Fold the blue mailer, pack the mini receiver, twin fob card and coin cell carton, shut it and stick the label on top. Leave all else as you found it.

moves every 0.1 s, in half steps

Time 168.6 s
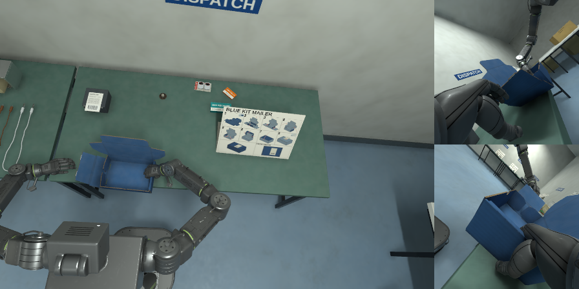C568 R458856339491600500400491503022t513522604i518556605m504557605r489557602l477559592e537793293 L360841340561576520427565476054t513494605i518428605m503427605r490426602l477425591e314789264

Rt500503500
Rt500503501
hold
hold
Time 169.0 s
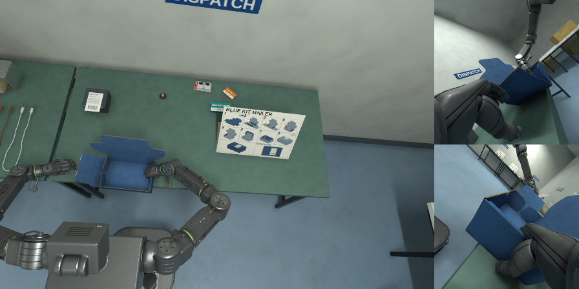C568 R458856338491600500400491503022t513522605i518556605m504557605r489557602l477559592e537793293 L360843340561577520427564476054t513494605i518428605m503427605r490426602l477425591e315791263

hold
hold
L502498500
Rt501503499
L500498500
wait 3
Rt500502499 L536496497500504496500e508518498
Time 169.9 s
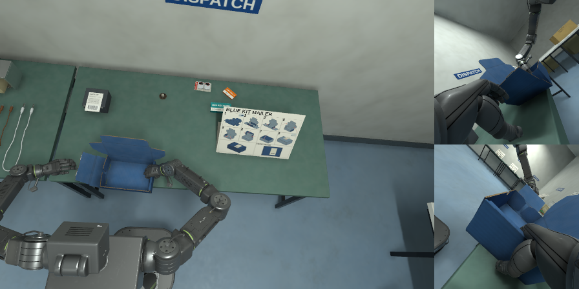C568 R458856339491600500400491503021t513523605i518556605m504557605r489557602l477559592e537793293 L360842340561577520427564476054t513494605i518428605m503427605r490426602l477425591e315790263

L570492496502508492500e518536498
L598488495504512490500e528552497
L606486497504512488500e534558499
Rt500503500 L594486497504512490500e534556501
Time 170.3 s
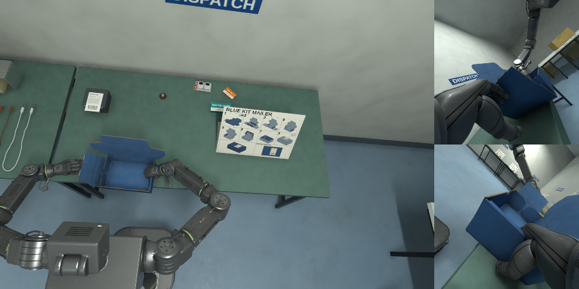C568 R458856338491600500400491503022t513522604i518556605m504557605r489557602l477559592e537793293 L375841340566573517429568481054t513494605i518428605m503427605r490426602l477425591e319797263

L580484498502512492500e532548505
L568484498502512492500
L566482498502514496500
Rt500504501 L578484498500518506500
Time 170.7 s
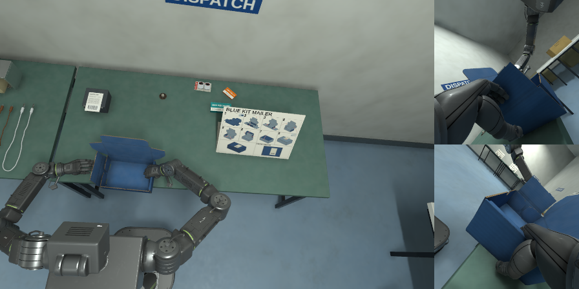C568 R458856338491600500400491503022t513522604i518556605m504557605r489557602l477559592e537793293 L387838339570571513431571487054t513494605i518428605m503427605r490426602l477425591e323804264

Ri500500501 L590486500497522520500i500499500
L580492500497520530500
L560498500497516536500i500498500
Ri500500499 L542502501497512536500i500495500
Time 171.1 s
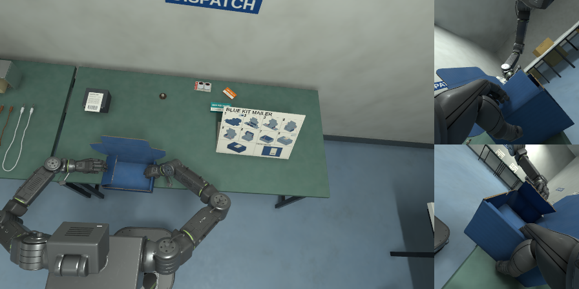C568 R458856338491600500400491503022t512522605i518556606m504557605r489557602l477559592e537793293 L398837339559581504419559494053t513494605i517430605m503427605r490426602l477425591e325803271

L534506501497510538500i500494500
Rt501503499 L526508501499508538500
L520510501499508538500i500497500
L516512500499506538500i500501500
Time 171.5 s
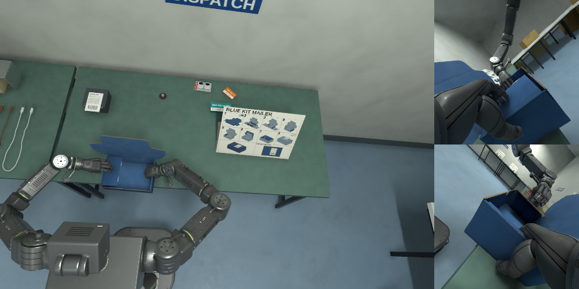C568 R458856338491600500400491503021t513523604i518556605m504557605r489557602l477559592e537793293 L402839339543590501410543497055t513494605i517425605m503428604r490426602l477425591e326800277

L512514500499506536500m500498501e505478536
L508516500501506536500i500502500
L504518502501506534500
L502520502501506532500m501499501
